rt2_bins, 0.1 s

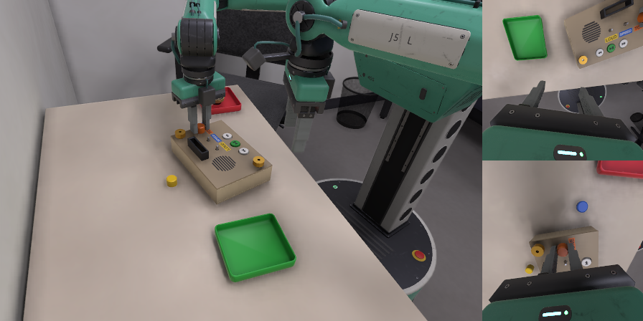R 594 -188 67, 0 1 -100, -100 -3 0, 22. L 528 52 172, 0 0 -100, -51 -86 0, 70. Base. Camera 902 397 506, -46 -62 -63, -83 56 6

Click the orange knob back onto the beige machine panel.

0 128 128 124 128 128 128 254 128 128 128 128 128 128 93 128 128 128
